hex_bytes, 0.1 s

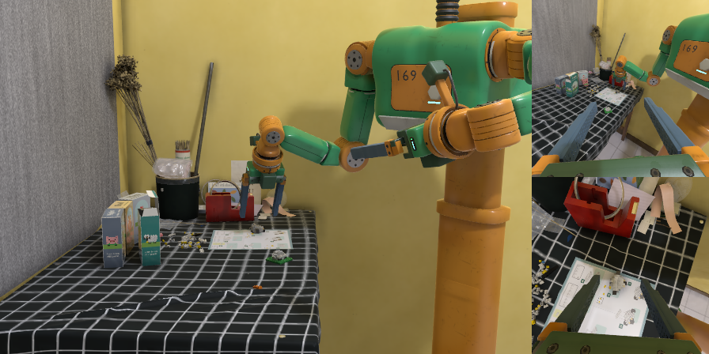R -15 325 1350, -12 89 43, 96 0 26, 69. L 179 105 882, -39 20 90, 87 -25 43, 80. Camera 378, 0 18 98, 100 0 0

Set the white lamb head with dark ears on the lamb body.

7F07FA8398038007F555F800800800800800800000
